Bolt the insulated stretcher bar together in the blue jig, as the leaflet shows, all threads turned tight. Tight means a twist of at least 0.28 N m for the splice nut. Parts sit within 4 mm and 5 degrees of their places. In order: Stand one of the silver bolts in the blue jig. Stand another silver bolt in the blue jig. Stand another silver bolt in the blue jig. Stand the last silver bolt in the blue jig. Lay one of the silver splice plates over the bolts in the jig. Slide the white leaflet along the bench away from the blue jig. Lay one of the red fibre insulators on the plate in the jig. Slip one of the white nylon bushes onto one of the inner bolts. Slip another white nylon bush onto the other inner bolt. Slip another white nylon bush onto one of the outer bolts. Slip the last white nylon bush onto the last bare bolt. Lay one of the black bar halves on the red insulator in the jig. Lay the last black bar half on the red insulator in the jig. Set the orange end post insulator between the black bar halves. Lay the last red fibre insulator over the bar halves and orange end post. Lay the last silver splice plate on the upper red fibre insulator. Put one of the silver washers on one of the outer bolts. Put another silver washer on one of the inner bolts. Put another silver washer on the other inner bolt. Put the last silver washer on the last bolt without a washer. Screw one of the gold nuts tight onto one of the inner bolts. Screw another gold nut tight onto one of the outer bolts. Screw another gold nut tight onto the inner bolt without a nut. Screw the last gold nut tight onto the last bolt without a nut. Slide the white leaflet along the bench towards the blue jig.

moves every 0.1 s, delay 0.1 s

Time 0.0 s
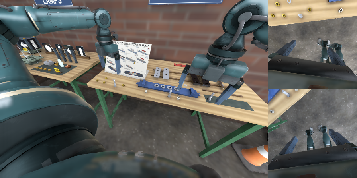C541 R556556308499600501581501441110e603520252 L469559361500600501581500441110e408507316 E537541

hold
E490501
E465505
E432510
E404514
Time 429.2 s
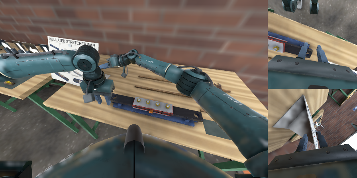C546 R447576370407536510472448419034e550555311 L466587311500600500401500512032e394534294 E500546

R480508502
R480507503
R481507503
R482507502
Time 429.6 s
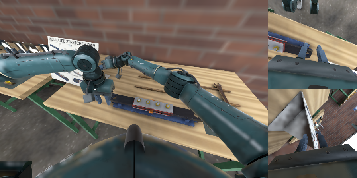C546 R437580371407536510472448419034e538555308 L466587311500600500401500512032e394534294 E500546

R484506502
R490503501
hold
hold
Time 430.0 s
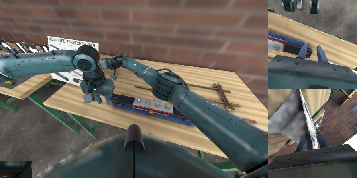C546 R434581372407536510472448419034e528554305 L466587311500600500401500512032e394534294 E500546

R501500501501501500466
hold
R500501500500500500500
hold
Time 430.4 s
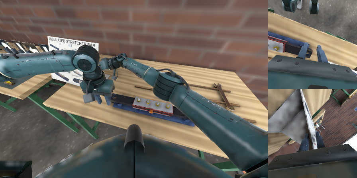C546 R434582372407536511471449419014e529554305 L466587311500600500401500512032e394534294 E500546

hold
hold
hold
hold
R509499499
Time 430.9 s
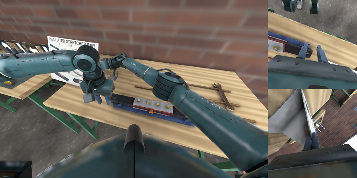C546 R434582372407536511471449419003e529554305 L466587311500600500401500512032e394534294 E500546

R518499497
R523500496
R523500496
R522500495
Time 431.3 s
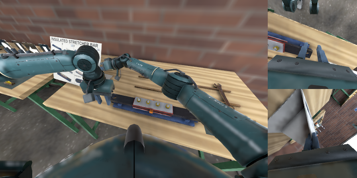C546 R441581371407536511471449419003e544557309 L466587311500600500401500512032e393534294 E500546

R522499495
R522499496
R523499497
R522500496
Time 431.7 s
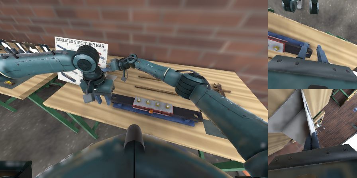C546 R451581369407536510471449419003e557558310 L466587311500600500401500512032e394534294 E500546

R522500496
R523500496
R523499497
R522499496
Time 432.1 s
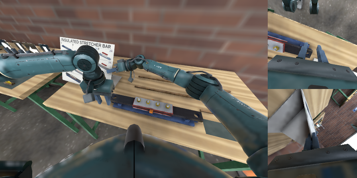C546 R461581367407536510471449419003e568559309 L466587311500600500401500512032e394534294 E500546

R522499496
R523500496
R523500497
R522499496500499501500
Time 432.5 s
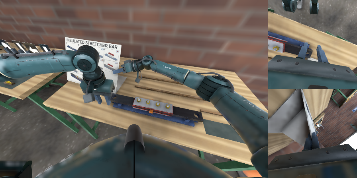C546 R472581365407536511471449419003e577560307 L466587311500600500401500512032e394534294 E500546

R522499496
R520499497
R518499497
R510500498
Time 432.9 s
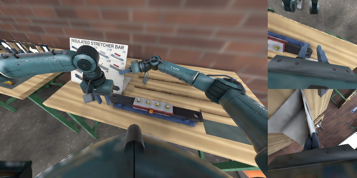C546 R480581364407536509472449419003e585561305 L466587311500600500401500512032e394534294 E500546

R503500499500501501531
hold
hold
hold
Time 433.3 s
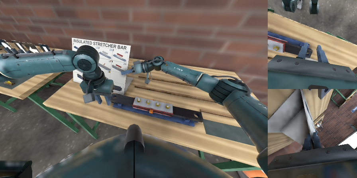C546 R482581364407535510472449419018e586561304 L466587311500600500401500512032e394534294 E500546

hold
hold
hold
hold
R510496499
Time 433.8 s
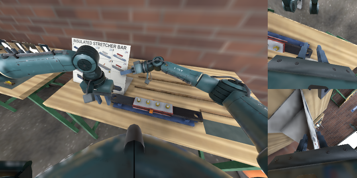C546 R482581364407535510472449419034e586561304 L466587311500600500401500512032e394534294 E500546

R521491498
R528488498
R528489497
R525490497
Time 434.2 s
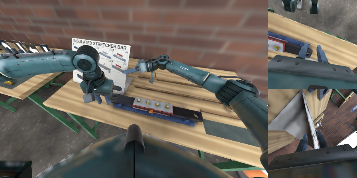C546 R491578363407535511472449419034e594559301 L466587311500600500401500512032e394534294 E500546

R520492498
R512495499
hold
hold
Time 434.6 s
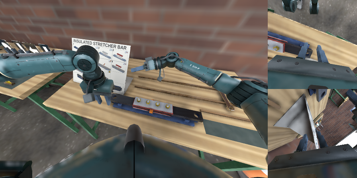C546 R498575362407535510472449419034e598558299 L466587311500600500401500512032e394534294 E500546

hold
hold
R510500495499500495540 L500500500500500500540
R521500490499500491540e517480494 L500500500500500500540
R532499485499500487540 L500500500500500500540
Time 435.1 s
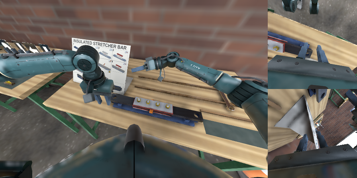C546 R502575360409541510468450419043e602554298 L466587311500600500401500512042e394534294 E500546

R539500481498499484540 L500500500500500500540
R542499480498499483540 L500500500500500500540
R542498480498500482540 L500500500500500500540
R542498480498500482540 L500500500500500500540
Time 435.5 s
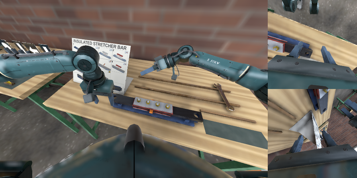C546 R520575352422563509457458420079e612543291 L466587311500600500401500512078e393534294 E500546

R542499480498500482500 L500500500500500500532
R543499480498500482500
R542498480498499482500
R543498480497499482500
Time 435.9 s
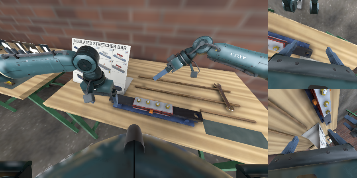C546 R536574344439579508448467421109e620536283 L466587311500600500401500512109e394534294 E500546

R544497480497500482500
R544497480498500482500
R543497480498500483500e510489482
R543497480498500482500
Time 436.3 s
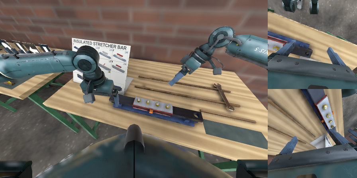C546 R555573335462592505441480422110e625532274 L466587311500600500401500512110e394534294 E500546

R543496480498499482500
R543496480497499482500
R541496481497500483500
R533497485498500487500
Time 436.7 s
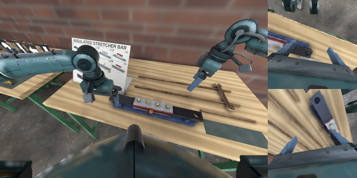C546 R574571327487599502437494422110e628530268 L466587311500600500401500512110e394534294 E500546

R524497489499500491500
R512499494499500495500
hold
R500500501
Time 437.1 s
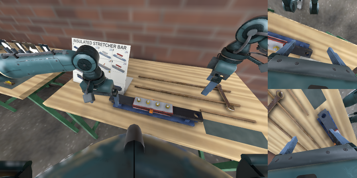C546 R582571323499600501437500422110e629530265 L466587311500600500401500512110e394534294 E500546

hold
hold
R499500500
hold
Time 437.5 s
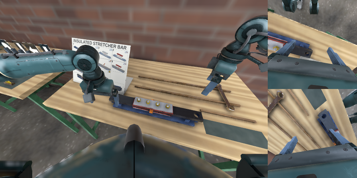C546 R582570323499600501437500422110e629530265 L466587311500600500401500512110e394534294 E500546

hold
hold
hold
hold
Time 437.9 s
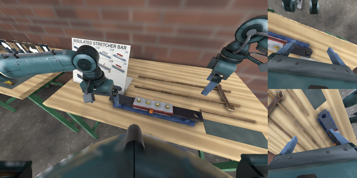C546 R582570323499600501437500422110e629530265 L466587311500600500401500512110e394534294 E500546

hold
hold
hold
hold
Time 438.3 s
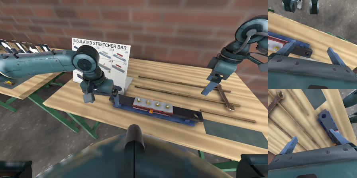C546 R582570323499600501437500422110e629530265 L466587311500600500401500512110e394534294 E500546

done
